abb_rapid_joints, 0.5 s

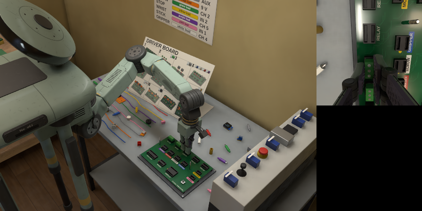R joints -16 109 81 117 69 89 -11, 517 -300 58, -1 0 -100, -100 2 1, 12. Torso joints 618. Base. Camera -153 -871 995, 51 58 -63, 74 -67 0
MoveAbsJ [-15.8,108.7,81.2,116.7,69.1,89.1,-11.1], vmax, fine, tool0;
g_MoveTo 11.9;
Set_torso [617.6];
Set_base [0.0,0.0,0.0];

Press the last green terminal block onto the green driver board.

MoveAbsJ [-15.8,107.7,83.3,117.8,70.9,87.7,-11.5], vmax, fine, tool0;
g_MoveTo 0.1;
Set_base [0.0,0.2,0.0];
